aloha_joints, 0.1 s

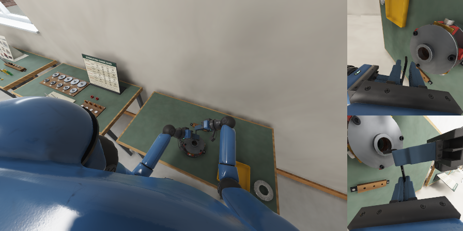R joints -13 16 90 40 -93 -3, 520 35 1051, 0 65 -76, -40 69 60, 6. L joints -7 -10 110 43 -68 13, 462 24 1028, 41 -69 -60, 0 65 -76, 24. Torso joints 844. Base. Camera 97 29 1759, 53 23 -82, 40 -92 0
[-0.129, -0.172, 1.914, 0.756, -1.179, 0.228, 0.26, -0.235, 0.280, 1.565, 0.690, -1.625, -0.061, 0.06, 0.844, 0.000, 0.000, 0.000]

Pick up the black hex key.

[-0.128, -0.172, 1.913, 0.757, -1.178, 0.226, 0.03, -0.235, 0.279, 1.565, 0.690, -1.625, -0.060, 0.00, 0.844, 0.000, 0.000, 0.000]
